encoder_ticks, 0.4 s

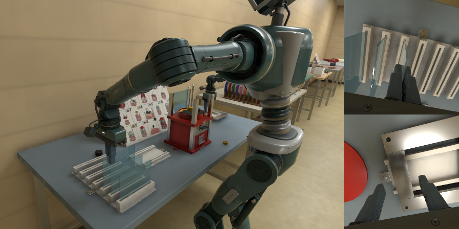R joints 66 55 -93 69 -96 64 16, 492 -416 789, 1 0 -100, 0 -100 0, 56. L joints 85 91 -114 99 85 -61 -81, 327 512 850, 0 -1 -100, 100 -1 0, 2. Torso joints 437. Base. Camera -232 909 1255, 58 -74 -33, -77 -63 6
2797,2672,990,2835,961,2771,2234,56,3016,3080,753,3179,3019,1348,1132,2,437,0,0,2048

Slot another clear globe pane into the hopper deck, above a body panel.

2797,2672,990,2834,961,2771,2233,56,3057,3072,842,3339,2997,1209,1064,0,437,0,0,2048
